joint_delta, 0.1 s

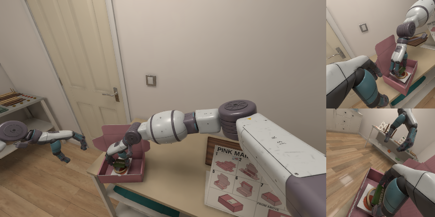R joints 94 17 -108 86 86 -32 -6, 661 175 887, 0 0 -100, 26 96 0, 69, tips 21 11 154, 30 100 154, 6 101 155. L joints 45 63 -31 95 99 -62 -23, 657 370 1005, -11 -27 -95, -76 64 -9, 62, tips 21 -17 154, 30 -99 155, 6 -99 155. Torso joints 541. Base. Camera 154 -11 1543, 85 -11 -52, -13 -99 0

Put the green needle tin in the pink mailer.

R537510482545422489667507t500496500i500505500m500505500 L512454522425581467434501t500501500i500499500m500499500 B500500500
